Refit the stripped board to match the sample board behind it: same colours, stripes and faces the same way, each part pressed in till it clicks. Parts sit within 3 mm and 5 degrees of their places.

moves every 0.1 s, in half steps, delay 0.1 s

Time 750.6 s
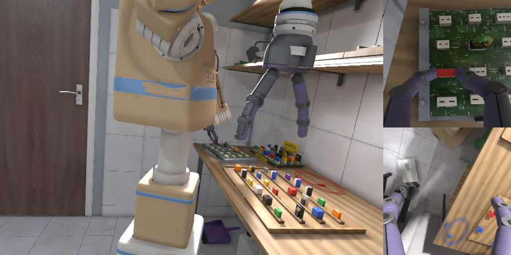C511 R540517347500600500586500551126t500426646i500574647e503441308 L549590610547586521540500408019t500517645i500481645e541536537

L502524501
L502524501t500475487i500537480
L502520501
L501502498
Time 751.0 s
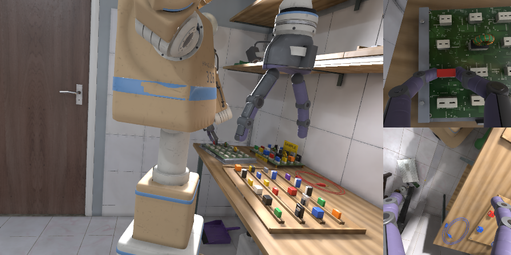C511 R540517346500600500586500551126t500426646i500574647e503441308 L549591610547585521540501408019t500517645i500482645e542536537

L497488497
L497486497
hold
hold
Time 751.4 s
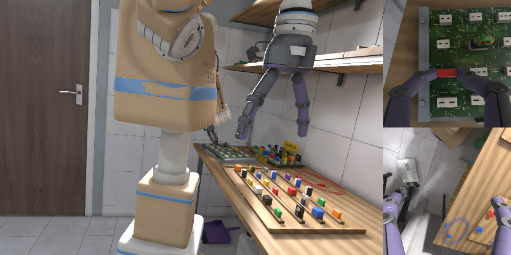C511 R540517347500600500586500551126t500426646i500574647e503441308 L549590610547586520540500408019t500517645i500481645e541537536

hold
hold
Lt500480491i500530486
Lt500493498i500511497
Lt500501500i500499500
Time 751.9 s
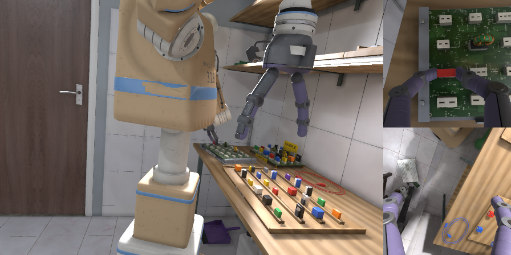C511 R540517347500600500586500551126t500426646i500574647e503441308 L549590610547586520540500408019t500517645i500481646e541537536

Lt500503500i500497500
Lt500503499
Li500499499
hold
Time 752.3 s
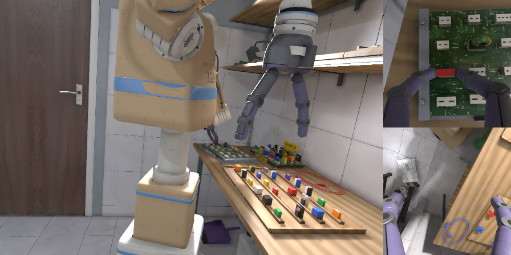C511 R540517347500600500586500551126t500426646i500574647e503441308 L549589610547586520540500408026t500520645i500478646e541537536

hold
L498496499
L497486501
L498472499
L499452497t500502501
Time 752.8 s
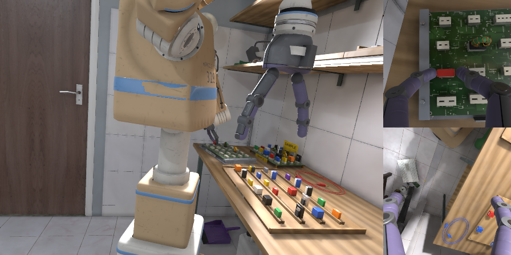C511 R540517347500600500586500551126t500426646i500574647e503441308 L549588610547586520540500408027t500521644i500477646e540537536

L505438491t500505501i500497501
L519446477501502498500
L535466461501504498500t500504501i500497501
L555482441498506499500
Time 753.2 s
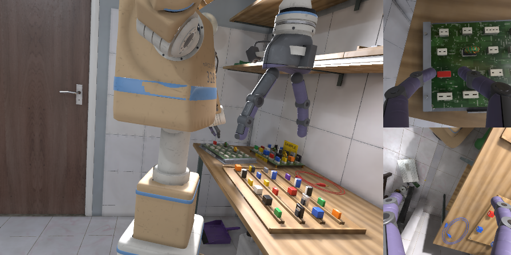C511 R540517347500600500586500551126t500426646i500574647e503441308 L551578608547586521540501408033t500525645i500476646e536540534

L565490429498508499500
L570494421499508497500i500499500
L570494416501508498500
L566496415501508498500
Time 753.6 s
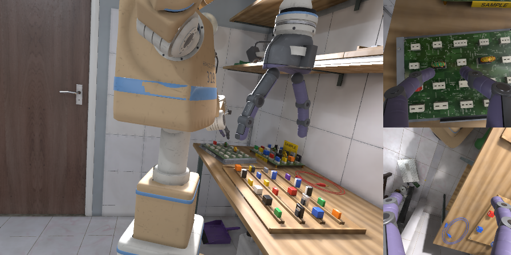C511 R540517347500600500586500551126t500426646i500574647e503441308 L564576594548586518535500406036t500527646i500474647e535544523

L562496414499508497500
L560498413499508497500
L556500412499508497500
L554500407499508497500
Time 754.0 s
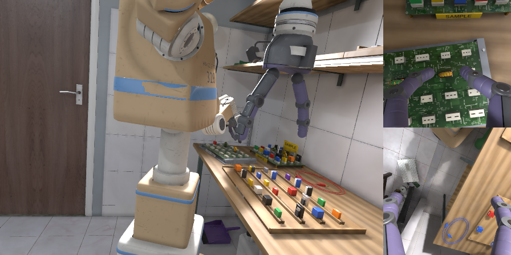C511 R540517347500600500586500551126t500426646i500574647e503441308 L578575576549586516530500405037t500527646i500474647e531546509

L550500405500508500500
L544502405500508500500
L539504406499508497500
L537504405499508497500
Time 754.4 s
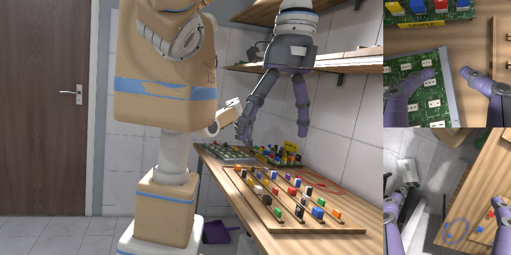C511 R540517347500600500586500551126t500426646i500574647e503441308 L589576555549586513525501403037t500527646i500474647e522548501

L537506401499508497500
L532506401499508497500
L529504404499508497500
L523504415498508499500
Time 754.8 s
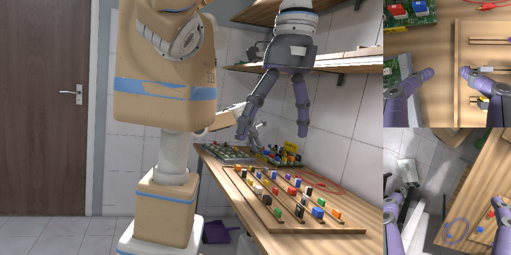C511 R540517346500600500586500551126t500426646i500574647e503441308 L597578534550586511520500402037t500527646i500474647e511549505

L517504432498508499500
L512500453
L506496470
L501496485
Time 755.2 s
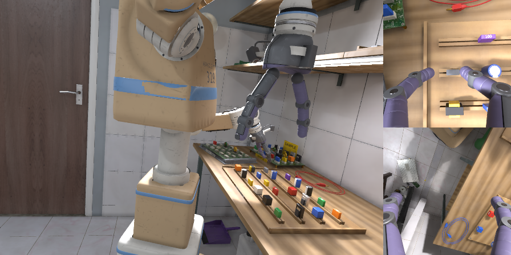C511 R540517347500600500586500551126t500426646i500574647e503441308 L601580519551586509516500401037t500527646i500474647e511548518

hold
hold
L499498502
hold
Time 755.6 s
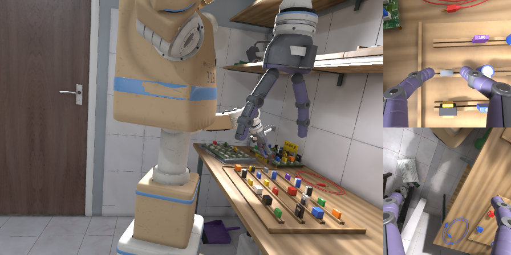C511 R540517347500600500586500551126t500426646i500574647e503441308 L602580517551586508516500401037t500527646i500474647e511548520

hold
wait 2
L497498503
hold
L499498504
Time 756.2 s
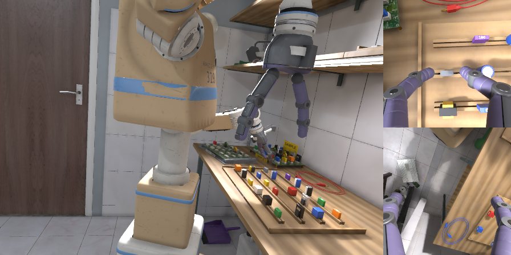C511 R540517347500600500586500551126t500426646i500574647e503441308 L602580517551586508516500401037t500527646i500474647e511548519

hold
hold
hold
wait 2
Le493500502
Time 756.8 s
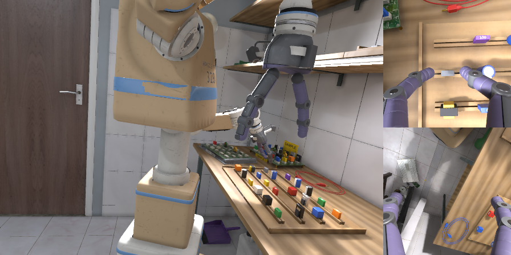C511 R540517347500600500586500551126t500426646i500574647e503441308 L602580518551586508516500401037t500527646i500474647e511548519

Lt500499500i500501500
L497504501t500497499i500504499e488500487
L497516501t500493498i500510497e482502466
L497534501t500499500i500501500
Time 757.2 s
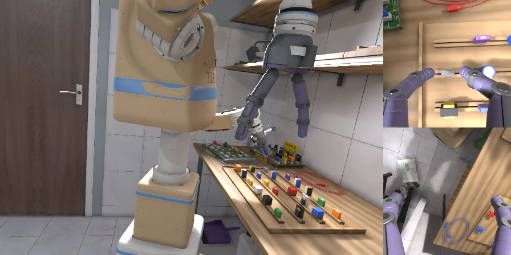C511 R540517347500600500586500551126t500426646i500574647e503441308 L602580518551586508516500401035t500526646i500474646e510548518

L497548501t500502501i500498501
L497548501
L497536501
L497520501
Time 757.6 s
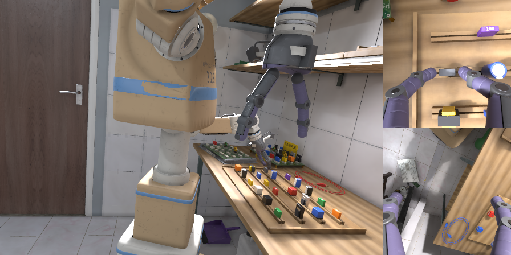C511 R540517346500600500586500551126t500426646i500574647e503441308 L602589518551586508516499401032t500525646i500476646e506549504

hold
hold
Lt500498500i500501500
Lt500495500i500505500
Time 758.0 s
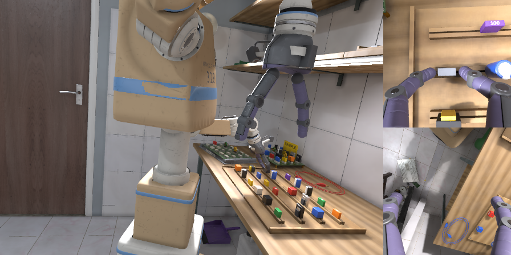C511 R540517346500600500586500551126t500426646i500574647e503441308 L601592517551586508516500401033t500526646i500476647e506548501

Lt500495500
Lt500495500i500505500
Lt500495500i500505500
Lt500499500i500501500
Lt500489495i500517493
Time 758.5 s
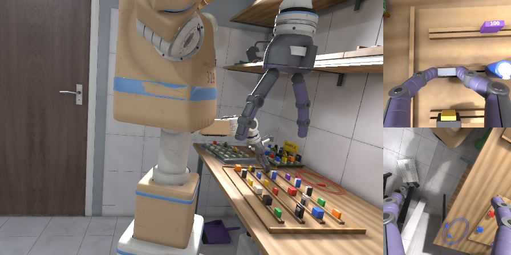C511 R540517346500600500586500551126t500426646i500574647e503441308 L601592517551586508516500401023t500520647i500480647e506548501

Lt500479490i500531484
Lt500474487i500537479
L497490501i500537479
L497476501t500474487i500537479
L499454504
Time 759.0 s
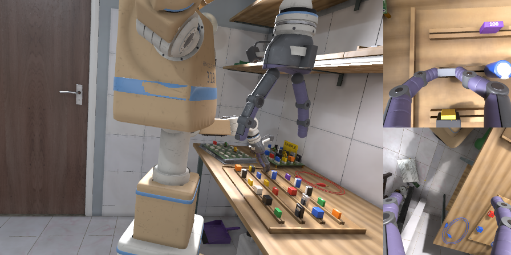C511 R540517346500600500586500551126t500426646i500574647e503441308 L601591517551586508516500401019t500518645i500482646e506549502

L500432506
L498432518
L497450539499498502500
L498466567499494502500
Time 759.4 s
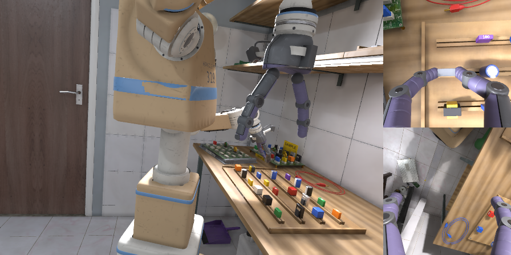C511 R540517347500600500586500551126t500426646i500574647e503441308 L601579520551585508516500401019t500518645i500482646e508549516

L495478592500492500500
L488488608500490500500
L481494614502490501500
L470496617502490501500
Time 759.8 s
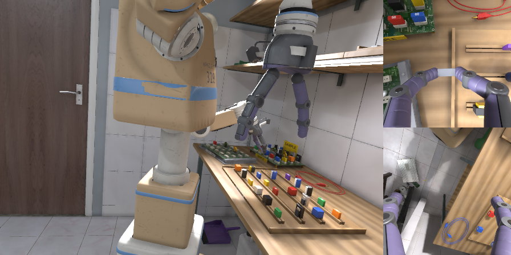C511 R540517346500600500586500551126t500426646i500574647e503441308 L600575539551586510521499402019t500518645i500482646e515549506

L459498613502490501500
L444498605502490501500
L433500593502490501500
L419502586502488501500
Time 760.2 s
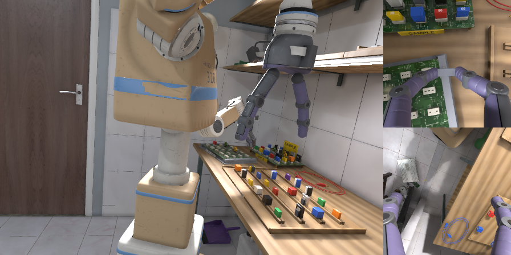C511 R540517347500600500586500551126t500426646i500574647e503441308 L590574561550585513527499404019t500518645i500482646e528547501

L410504575501488503500
L401504565501490503500
L395504557501490503500
L403504547501490503500
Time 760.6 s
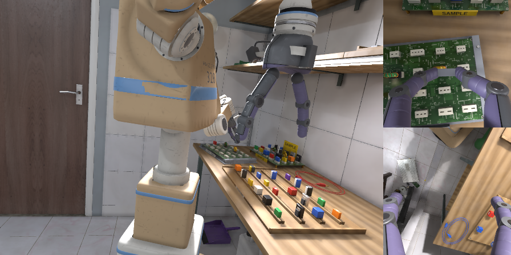C511 R540517347500600500586500551126t500426646i500574647e503441308 L572575575549585517534499406019t500518645i500482646e533545504

L415504538501492503500
L436504526501494503500
L456502516
L475500510
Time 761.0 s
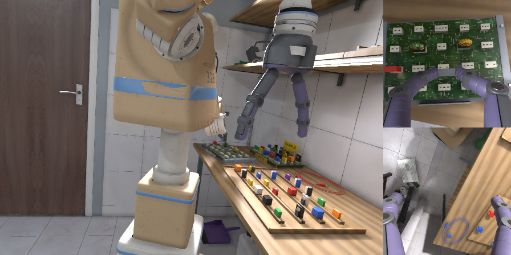C511 R540517347500600500586500551126t500426646i500574647e503441308 L556577582548586520539500408019t500518645i500482646e534545509

hold
hold
L498498499
hold
L504500501
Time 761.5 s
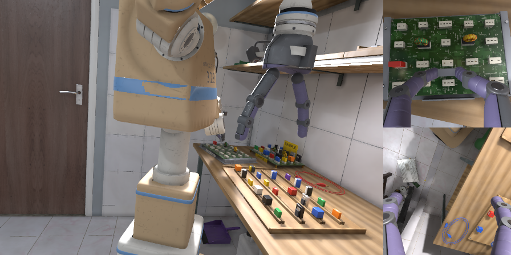C511 R540517347500600500586500551126t500426646i500574647e503441308 L554577583547586520539500408019t500518645i500482646e533546510

L511502506
L518510508500498500500
L526518511
L520530509
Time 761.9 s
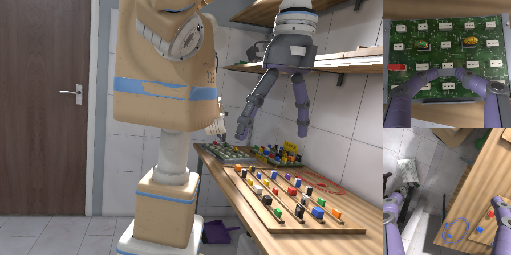C511 R540517347500600500586500551126t500426646i500574647e503441308 L557578584547586520540500408019t500518645i500482646e534545510

L511538506
L501536503
L497526501
L496518501
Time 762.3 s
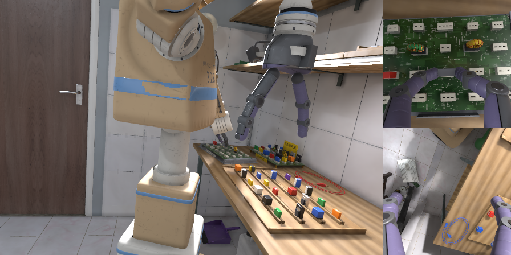C511 R540517347500600500586500551126t500426646i500574647e503441308 L560585585547586520540500408019t500518645i500482646e541543510

L498514499
L500512500
L498510499
L497506501
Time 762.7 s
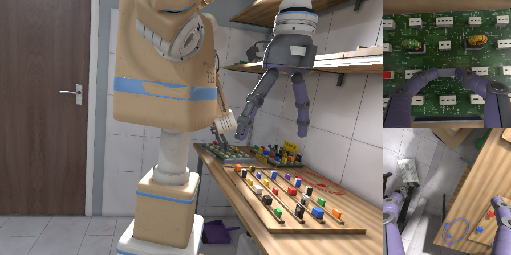C511 R540517347500600500586500551126t500426646i500574647e503441308 L560589585547586520540500408019t500518645i500482646e544541510

hold
hold
L497504501
L500508500
L500514500
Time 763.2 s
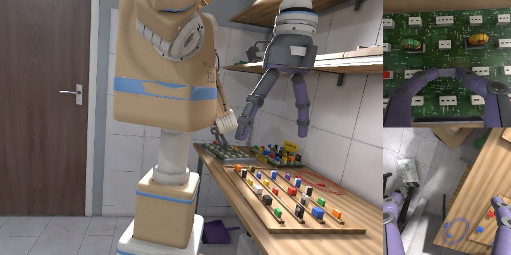C511 R540517346500600500586500551126t500426646i500574647e503441308 L560590585547586521540500408019t500518645i500482645e545541510

L501520503
L501524503
L501524503
L501520503
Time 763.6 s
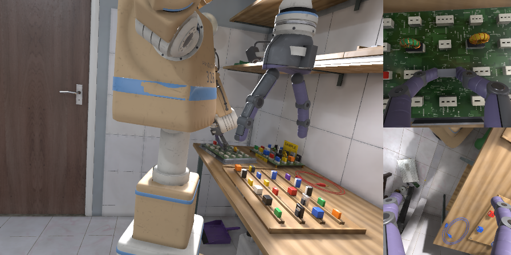C511 R540517346500600500586500551126t500426646i500574647e503441308 L560590585547585521540501408019t500518645i500482645e547540511

L499500502
L496484499
L496484499
hold
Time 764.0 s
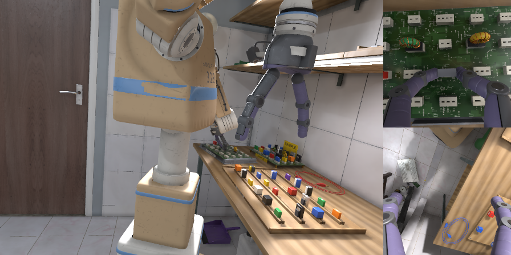C511 R540517347500600500586500551126t500426646i500574647e504441308 L560591585547586520540500408019t500518645i500482645e545541510

hold
hold
L498494499
L497502501
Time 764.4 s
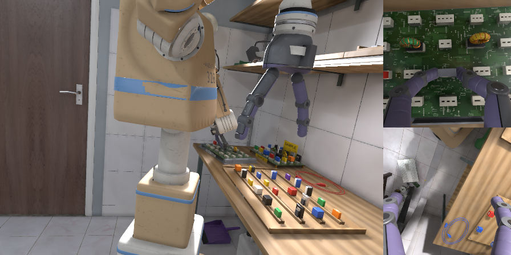C511 R540517347500600500586500551126t500426646i500574647e503441308 L560590585547586520540500408019t500518645i500482645e545541510

hold
L498500499
hold
hold
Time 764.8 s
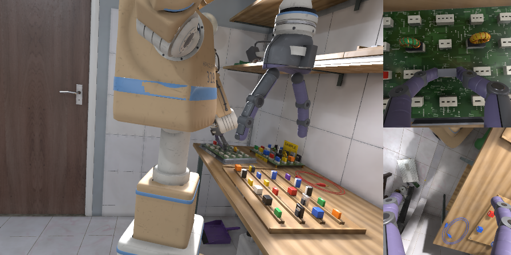C511 R540517347500600500586500551126t500426646i500574647e503441308 L560591585547586521540500408019t500518645i500482645e546540510

Lt500486495i500520492
Lt500500501i500501500
Lt500502500i500498500
Lt500504500i500496500
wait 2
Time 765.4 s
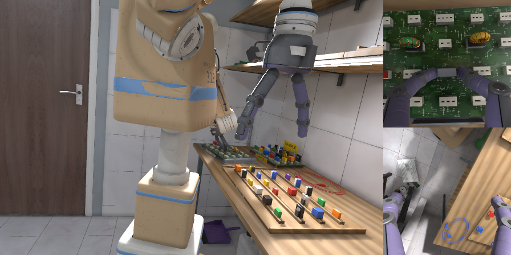C511 R540517347500600500586500551126t500426646i500574647e503441308 L560591585547586520540500408026t500522646i500479646e546540510

hold
Lt500501500i500499501
L497490501t500502500i500498501
L497478501
L498460499
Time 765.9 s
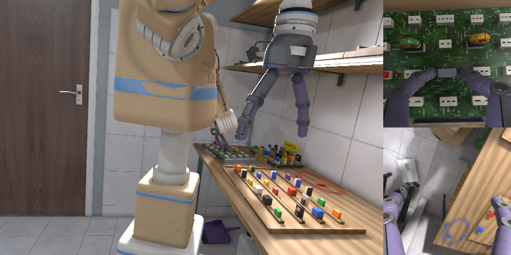C511 R540517347500600500586500551126t500426646i500574647e503441308 L560590586547586520540500408031t500524646i500477646e545540510

L500438500
L510436489t500504500i500496500
L527452471499502497500
L548470453499504497500i500496500
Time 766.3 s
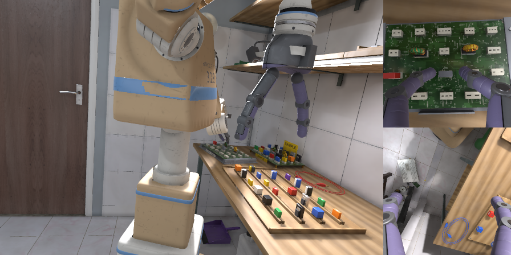C511 R540517347500600500586500551126t500426646i500574647e503441308 L561579584546586521540500408035t500527646i500475646e535545510

L564484438501504498500
L574492426501506498500
L576494423
L576494421499506497500
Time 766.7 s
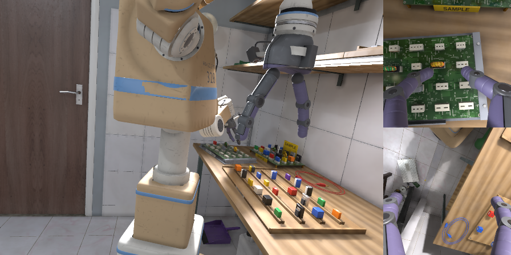C511 R540517347500600500586500551126t500426646i500574647e503441308 L575576570547586519537500407040t500529646i500472646e529546502

L575494418499506497500
L576494416501506498500
L572494415501506498500
L571496412499508497500
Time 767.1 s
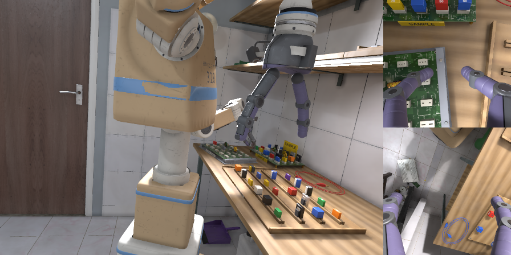C511 R540517346500600500586500551126t500426646i500574647e503441308 L591576553547586518534501406040t500529646i500472646e517548502

L568496409497508497500
L562496407497506497500
L559496404499506497500
L555496403499506497500
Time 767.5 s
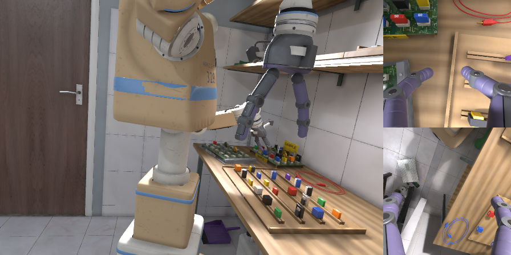C511 R540517347500600500586500551126t500426646i500574647e503441308 L605576533548586516530501405040t500529646i500472646e514548519

L551496401498506499500
L546496399498508499500
L541496400
L538498399499506497500
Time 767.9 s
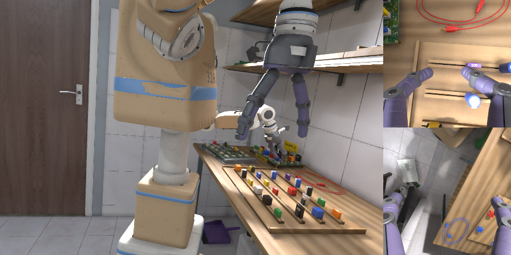C511 R540517347500600500586500551126t500426646i500574647e503441308 L616577512549586514526501404040t500529646i500472646e528544529

L535498394498506499500
L530498396498506499500
L527500393498506499500
L523502392498508499500
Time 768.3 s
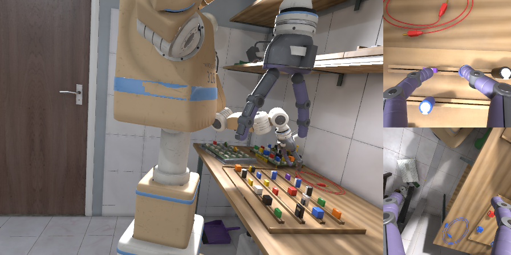C511 R540517347500600500586500551126t500426646i500574647e503441308 L623578489550586512523501403040t500529646i500472646e542541523

L521502393498508499500
L517502390498506499500
L516502393498506499500
L513502403
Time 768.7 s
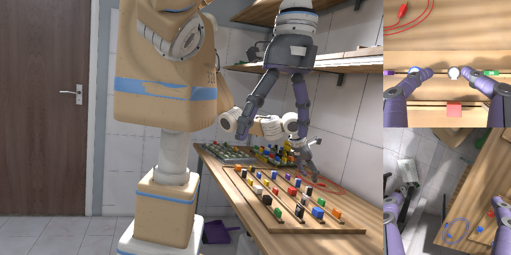C511 R540517346500600500586500551126t500426646i500574647e503441308 L628579465550586510519500402040t500529646i500472646e551537507

L510502417498504499500
L507500439
L504500459498504499500
L499498478
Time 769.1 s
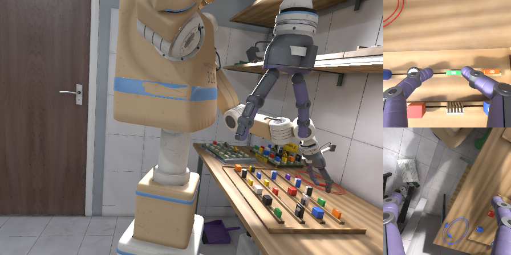C511 R540517346500600500586500551126t500426646i500574647e503441308 L630580449551586509516500401040t500529646i500472646e553533491

hold
hold
L499498504
hold
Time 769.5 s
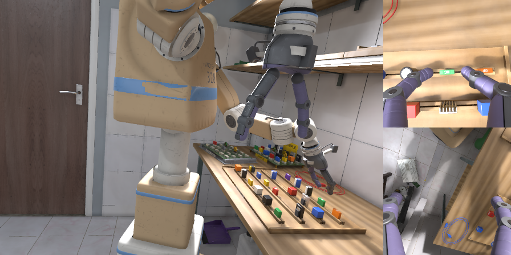C511 R540517346500600500586500551126t500426646i500574647e503441308 L630580447551586508515500401040t500529646i500472646e553532489

L499504504t500498500i500504500
L499514504t500492498i500513497
L499530504t500496500i500506499
L499546504t500501501i500498501
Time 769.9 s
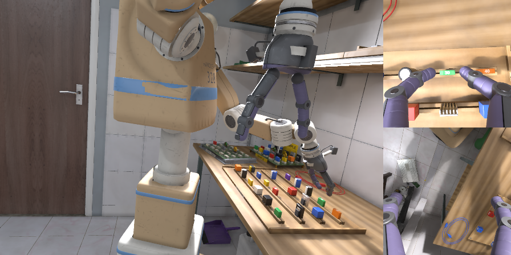C511 R540517346500600500586500551126t500426646i500574647e503441308 L630582447551586508515500401029t500524645i500478645e553532488

L497546503
L497534503i500495501e498500495
L497518501t500501500e502498501
L499506504
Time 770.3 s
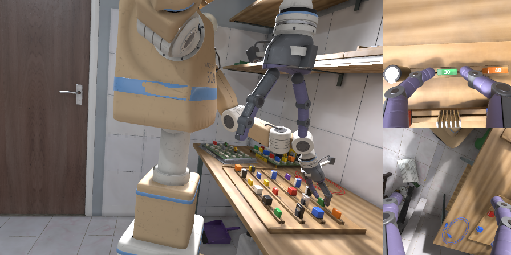C511 R540517346500600500586500551126t500426646i500574647e503441308 L630591447551586508515500401036t500527646i500474647e551533486

hold
hold
L497496501t500495500i500505500
hold
Lt500495500
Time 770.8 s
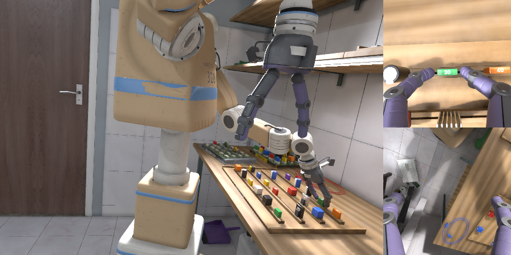C511 R540517346500600500586500551126t500426646i500574647e503441308 L630592447551586508515500401035t500526646i500474647e551533487

Lt500495500i500505500
Lt500495500i500505500
Lt500494498i500509497
Lt500482492i500526488
Lt500473486i500539478
L499490504t500474487i500537480
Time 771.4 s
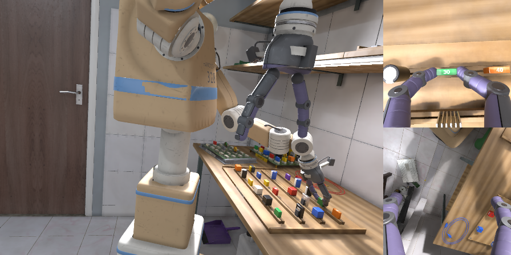C511 R540517346500600500586500551126t500426646i500574647e503441308 L630592447551586508515500401024t500520646i500480646e551533487

L499478504t500473487i500540478
L499458504t500473486i500541477
L499436504t500472486i500541476
L495432513
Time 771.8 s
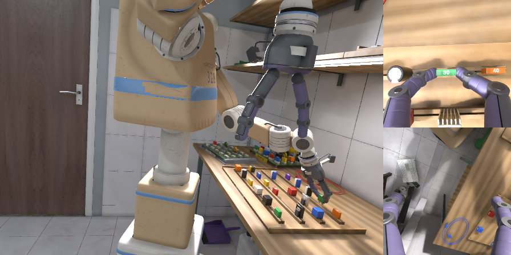C511 R540517346500600500586500551126t500426646i500574647e503441308 L630588447551586507515500401022t500519645i500480646e551533488

L491444531502498501500
L483464555502496501500
L476480581500496500500
L472490598500496500500
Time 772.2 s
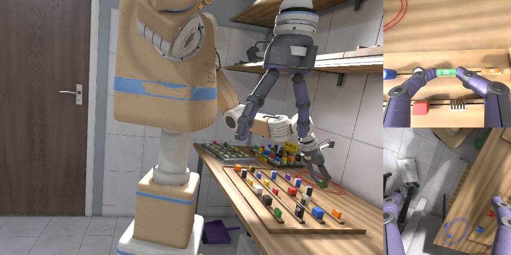C511 R540517346500600500586500551126t500426646i500574647e503441308 L629576453551586508516500401022t500519645i500480646e554533496

L469494606502496501500
L469496608502496501500
L467496607500494500500
L464494608500494500500
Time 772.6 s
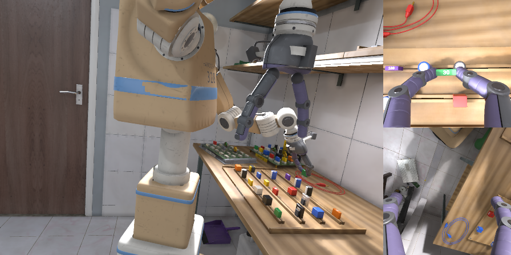C511 R540517347500600500586500551126t500426646i500574647e503441308 L623575474551586509518500402022t500519645i500480646e550538515

L463494606502494501500
L463496606
L461496605502496501500
L457498604500494500500
